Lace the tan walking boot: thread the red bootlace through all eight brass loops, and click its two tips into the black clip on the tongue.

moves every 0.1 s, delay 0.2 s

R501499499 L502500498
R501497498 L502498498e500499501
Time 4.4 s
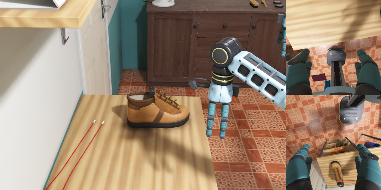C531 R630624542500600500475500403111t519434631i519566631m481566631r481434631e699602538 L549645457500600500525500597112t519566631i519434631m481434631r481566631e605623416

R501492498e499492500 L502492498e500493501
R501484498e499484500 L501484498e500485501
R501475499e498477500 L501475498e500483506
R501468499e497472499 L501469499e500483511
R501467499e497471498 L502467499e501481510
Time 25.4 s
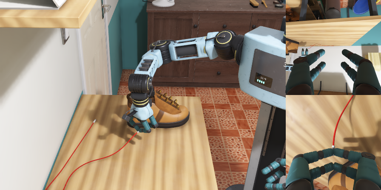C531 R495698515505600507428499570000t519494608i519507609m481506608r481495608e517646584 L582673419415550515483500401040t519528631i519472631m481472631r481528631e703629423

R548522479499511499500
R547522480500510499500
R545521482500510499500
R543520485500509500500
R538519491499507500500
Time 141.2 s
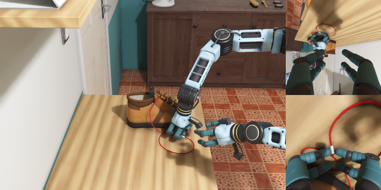C531 R532720534488599510435500424005t519489609i519511609m481511609r481489609e581634585 L548676481445550567423500436041t519528631i519472631m481471631r481528631e625622390

Rt500500499i500499500m500499500r500501500
Rt500501498i500497497m500498497r500502497
Rm500497496r500503496
Rt500503499i500497498m500496497r500504497
hold
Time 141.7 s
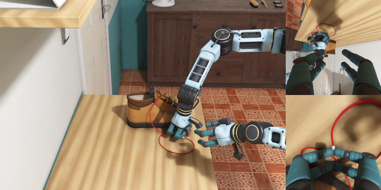C531 R532720534488599510435500424000t519493608i519508608m481507609r481493609e581635584 L547676481445550567423500436041t519528631i519472631m481471631r481528631e625622390

hold
hold
R501498501
R501496501
R501493501
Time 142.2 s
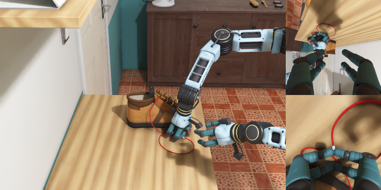C531 R532720534488599510435500424000t519494608i519508608m481506608r481494608e581635584 L547676481445550567423500436041t519528631i519472631m481471631r481528631e625622390

R500490500501500501500
R500487500i500495498m500496498r500504498
R500484500503501503500t500503498i500495497m500495497r500505497
R499481500505502505500t500502499i500496498m500497498r500503498
R498478499506503507500
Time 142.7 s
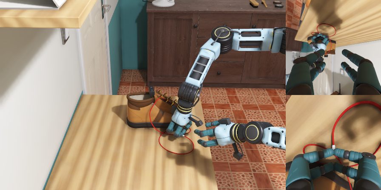C531 R532717534487599511435500424000t519494609i519507609m481506608r481494608e581633585 L547676481445550567423500436041t519528631i519472631m481471631r481528631e625622390

R498477499507503508500
R497476499508504509500
R497476500508504509500
R497475499508504509500
R497473499508503509500
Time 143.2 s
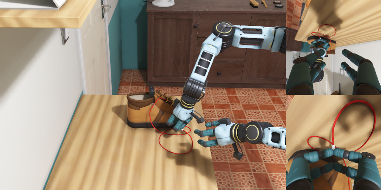C531 R531707534477595522432500427000t519494609i519507609m481506608r481494608e580627583 L547676481445550567423500436041t519528631i519472631m481471631r481528631e625622390

R497472499508503508500
R497471499508503508500m500496498r500504498
R496470499508503508500t500503498i500496497m500495497r500505497
R497470499508502507500i500495496m500494496r500506496
R498475499507502506500t500504497i500494496
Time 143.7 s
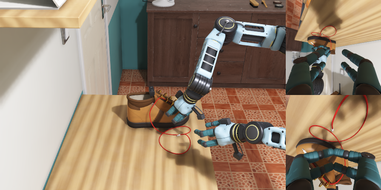C531 R528695533467588534428500430000t519494609i519507608m481506608r481494608e580621579 L547676481445550567423500436041t519528631i519472631m481471631r481528631e625622390

R499480499505501505500t500504497i500493495m500493495r500507495
R499488500503501503500t500505496i500492494m500492494r500508494
Rt500502499i500497498m500496498r500504498
Rt500500499i500500499m500499499r500501499
Rt500499500
